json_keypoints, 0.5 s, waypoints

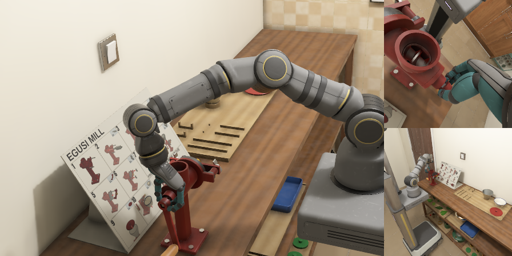R 463 283 179, 37 -1 -93, -93 1 -37, 17, tips 12 26 104, 18 54 104, 3 59 105. Base. Camera -56 1160 909, 39 -79 -47, -91 -40 -8
{"arm": {"points": [418.7, 283.2, 291.0, 480.1, 282.3, 186.2, 445.6, 282.8, 172.6], "thumb": [12.4, 26.4, 103.5], "index": [17.8, 53.6, 104.4], "middle": [2.7, 58.5, 104.9]}, "base": [0.0, 0.0, 0.000]}

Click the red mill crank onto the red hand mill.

{"arm": {"points": [418.2, 271.6, 291.2, 472.3, 270.9, 183.6, 452.0, 271.2, 175.6], "thumb": [15.4, 50.4, 93.5], "index": [16.8, 39.6, 99.4], "middle": [3.7, 46.5, 100.9]}, "base": [0.0, 0.1, 0.000]}
